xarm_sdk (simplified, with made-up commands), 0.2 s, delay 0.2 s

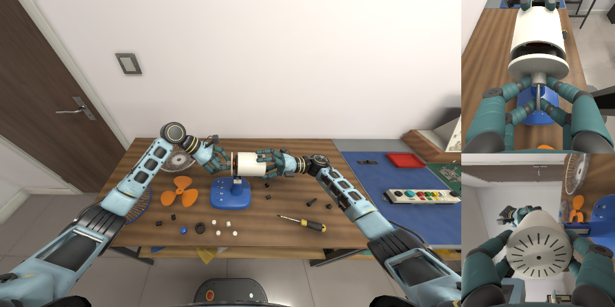R 499 -105 228, 2 100 0, 0 0 -100, 74, tips 20 -44 131, 19 46 131, -19 46 131, -19 -44 131. L 501 23 217, -2 -70 -71, -100 3 0, 16, tips 19 17 130, 19 -16 130, -19 -4 126, -19 6 126. Base. Head 0 47. Camera 134 -1 681, 68 0 -73, 0 -100 0
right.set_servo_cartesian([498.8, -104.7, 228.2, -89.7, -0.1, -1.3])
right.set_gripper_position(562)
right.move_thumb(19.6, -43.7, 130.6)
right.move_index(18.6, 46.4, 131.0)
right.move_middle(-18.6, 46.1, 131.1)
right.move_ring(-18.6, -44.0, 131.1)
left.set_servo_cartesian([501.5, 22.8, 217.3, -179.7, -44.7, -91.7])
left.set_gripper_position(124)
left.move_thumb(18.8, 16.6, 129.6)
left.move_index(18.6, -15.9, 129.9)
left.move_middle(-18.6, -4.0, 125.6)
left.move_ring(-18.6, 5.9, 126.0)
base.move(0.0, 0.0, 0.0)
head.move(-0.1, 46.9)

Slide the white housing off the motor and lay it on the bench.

right.set_servo_cartesian([498.2, -124.9, 228.2, -89.8, -0.1, -1.3])
right.set_gripper_position(448)
right.move_thumb(18.6, -10.2, 124.1)
right.move_index(19.6, -4.6, 118.0)
right.move_middle(-18.1, -5.5, 116.6)
right.move_ring(-17.6, 5.0, 117.1)
left.set_servo_cartesian([501.7, 23.2, 217.4, -179.7, -44.7, -91.7])
left.set_gripper_position(13)
left.move_thumb(18.9, 0.6, 123.6)
left.move_index(19.6, 8.1, 117.9)
left.move_middle(-18.6, 7.0, 119.6)
left.move_ring(-18.6, -6.1, 120.0)
base.move(0.0, -0.1, 0.0)
